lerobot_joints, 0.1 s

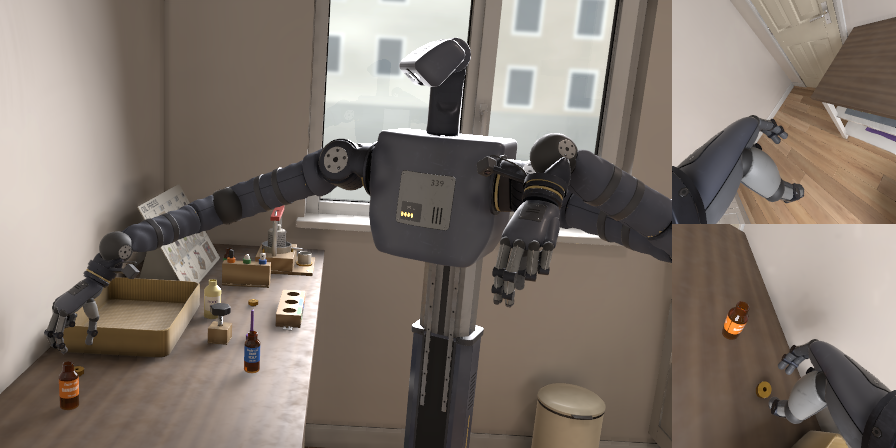R joints 19 65 -23 68 65 -42 7, 532 -613 77, 0 0 -100, 96 -27 0, 44, tips 15 18 124, 24 77 125, 7 76 125, -10 40 66, -21 40 59. L joints 67 69 -41 127 70 -94 49, 469 291 375, 0 0 -100, -100 0 0, 73, tips 15 -3 125, 24 -91 126, 7 -91 125, -10 -40 66, -22 -39 60. Torso joints 828. Base. Camera 1460 527 682, -85 -47 -22, -49 87 6
{"right_j1.pos": 18.6, "right_j2.pos": 65.2, "right_j3.pos": -22.7, "right_j4.pos": 67.8, "right_j5.pos": 64.6, "right_j6.pos": -42.5, "right_j7.pos": 6.7, "right_grip.pos": 45, "right_thumb_x.pos": 14.6, "right_thumb_y.pos": 17.8, "right_thumb_z.pos": 123.9, "right_index_x.pos": 23.7, "right_index_y.pos": 76.5, "right_index_z.pos": 125.2, "right_middle_x.pos": 6.6, "right_middle_y.pos": 76.3, "right_middle_z.pos": 124.9, "right_ring_x.pos": -9.9, "right_ring_y.pos": 39.9, "right_ring_z.pos": 66.1, "right_little_x.pos": -21.1, "right_little_y.pos": 39.5, "right_little_z.pos": 59.4, "left_j1.pos": 66.7, "left_j2.pos": 68.5, "left_j3.pos": -41.4, "left_j4.pos": 126.9, "left_j5.pos": 69.6, "left_j6.pos": -93.6, "left_j7.pos": 49.1, "left_grip.pos": 76, "left_thumb_x.pos": 15.0, "left_thumb_y.pos": -2.8, "left_thumb_z.pos": 124.7, "left_index_x.pos": 24.0, "left_index_y.pos": -90.6, "left_index_z.pos": 125.6, "left_middle_x.pos": 6.6, "left_middle_y.pos": -90.7, "left_middle_z.pos": 125.3, "left_ring_x.pos": -9.8, "left_ring_y.pos": -40.1, "left_ring_z.pos": 66.0, "left_little_x.pos": -21.5, "left_little_y.pos": -38.8, "left_little_z.pos": 59.5, "t1.pos": 828.3, "forward.pos": 0.0, "left.pos": 0.0, "turn_left.pos": 0.0}

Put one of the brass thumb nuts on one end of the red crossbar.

{"right_j1.pos": 18.7, "right_j2.pos": 63.7, "right_j3.pos": -23.1, "right_j4.pos": 66.2, "right_j5.pos": 63.7, "right_j6.pos": -41.4, "right_j7.pos": 6.6, "right_grip.pos": 46, "right_thumb_x.pos": 14.8, "right_thumb_y.pos": 17.8, "right_thumb_z.pos": 123.9, "right_index_x.pos": 23.7, "right_index_y.pos": 76.6, "right_index_z.pos": 125.1, "right_middle_x.pos": 6.8, "right_middle_y.pos": 76.4, "right_middle_z.pos": 125.0, "right_ring_x.pos": -9.9, "right_ring_y.pos": 39.9, "right_ring_z.pos": 66.1, "right_little_x.pos": -20.8, "right_little_y.pos": 39.6, "right_little_z.pos": 59.6, "left_j1.pos": 66.8, "left_j2.pos": 68.5, "left_j3.pos": -41.5, "left_j4.pos": 126.8, "left_j5.pos": 69.5, "left_j6.pos": -93.6, "left_j7.pos": 49.1, "left_grip.pos": 77, "left_thumb_x.pos": 15.1, "left_thumb_y.pos": -2.2, "left_thumb_z.pos": 124.7, "left_index_x.pos": 24.0, "left_index_y.pos": -90.8, "left_index_z.pos": 125.6, "left_middle_x.pos": 6.6, "left_middle_y.pos": -90.8, "left_middle_z.pos": 125.3, "left_ring_x.pos": -9.9, "left_ring_y.pos": -40.1, "left_ring_z.pos": 65.7, "left_little_x.pos": -21.3, "left_little_y.pos": -38.7, "left_little_z.pos": 59.5, "t1.pos": 828.3, "forward.pos": 0.0, "left.pos": 0.0, "turn_left.pos": 0.0}
